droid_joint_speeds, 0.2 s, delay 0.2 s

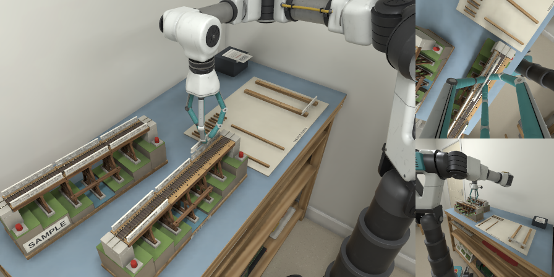R joints 70 60 -68 109 -96 98 90, 439 -237 201, -4 3 -100, -74 67 5, 10, tips 0 -3 198, 13 8 200, -13 8 200. Torso joints 485. Base. Camera 500 481 817, -7 -75 -66, -100 9 0

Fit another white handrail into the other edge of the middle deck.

[0.04, -0.47, -0.04, -0.34, -0.07, 0.01, 0.12, 1.00, 0.000, 0.000, 0.000, 0.000, 0.000, 0.000, 0.000, 0.000, 0.000, 0.000, 0.000, 0.000, 0.00]
